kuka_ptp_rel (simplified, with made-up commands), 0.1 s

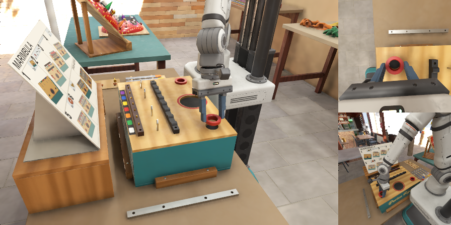R joints -60 18 127 20 23 -48, 260 405 186, 0 26 -97, 100 1 0, 51. Torso joints 485. Base. Camera 593 982 609, -27 -80 -53, -95 31 1

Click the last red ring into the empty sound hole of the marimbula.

PTP_REL {A1 -0.05, A2 0.65, A3 0.19, A4 0.68, A5 -0.78, A6 -0.69}
GRIP(41.4)
